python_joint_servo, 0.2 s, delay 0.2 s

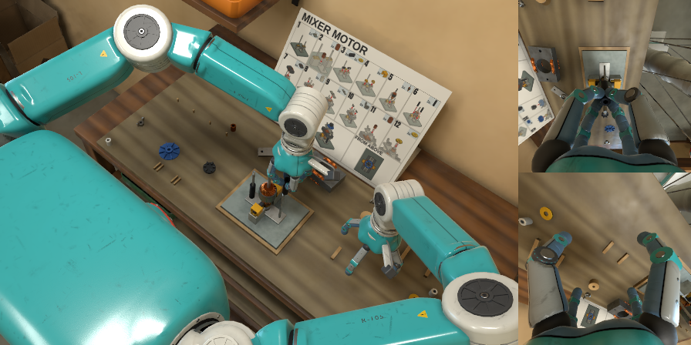R joints 103 69 -116 109 103 -58 -33, 437 -308 120, 1 0 -100, 9 100 0, 114, tips 0 -64 123, 64 0 123, 0 64 123, -64 0 123. L joints 114 9 -94 67 -61 76 -59, 416 -99 200, -1 1 -100, -70 -71 0, 8, tips 0 10 123, 9 0 123, 0 -11 123, -13 0 123. Torso joints 500. Base. Camera -55 -352 1034, 45 31 -84, 64 -77 6
right.servo_j([1.801, 1.199, -2.030, 1.905, 1.798, -1.011, -0.584])
right.gripper.move(0.114)
right.move_thumb(0.000, -0.064, 0.123)
right.move_index(0.064, 0.000, 0.123)
right.move_middle(0.000, 0.064, 0.123)
right.move_ring(-0.064, 0.000, 0.123)
left.servo_j([1.986, 0.149, -1.644, 1.176, -1.065, 1.323, -1.036])
left.gripper.move(0.008)
left.move_thumb(0.000, 0.010, 0.123)
left.move_index(0.009, 0.000, 0.123)
left.move_middle(0.000, -0.011, 0.123)
left.move_ring(-0.013, 0.000, 0.123)
torso.move(0.500)
base.move(0.000, 0.000, 0.000)

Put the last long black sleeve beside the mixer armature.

right.servo_j([1.800, 1.198, -2.030, 1.903, 1.799, -1.011, -0.586])
right.gripper.move(0.115)
right.move_index(0.064, 0.000, 0.124)
right.move_ring(-0.063, 0.000, 0.123)
left.servo_j([1.974, 0.141, -1.651, 1.173, -1.073, 1.313, -1.036])
left.gripper.move(0.000)
left.move_thumb(-0.001, -0.002, 0.115)
left.move_index(-0.006, 0.001, 0.114)
left.move_middle(-0.004, 0.006, 0.112)
left.move_ring(0.010, 0.001, 0.108)
